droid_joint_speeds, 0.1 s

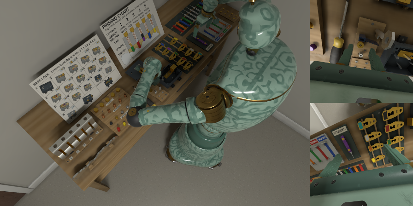R joints 93 68 -89 124 -126 110 -150, 381 -294 1045, 0 0 -100, 15 99 0, 110. L joints 64 39 -77 111 101 -111 -76, 407 154 913, 1 -1 -100, -2 -100 1, 43. Torso joints 377. Base. Camera 28 653 1950, 25 -37 -89, -78 -63 4

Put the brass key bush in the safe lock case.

[0.00, 0.00, 0.00, 0.01, 0.00, 0.00, 0.01, 0.00, -0.02, 0.03, 0.00, 0.01, -0.02, 0.02, -0.03, 0.61, 0.000, 0.000, 0.000, 0.00]
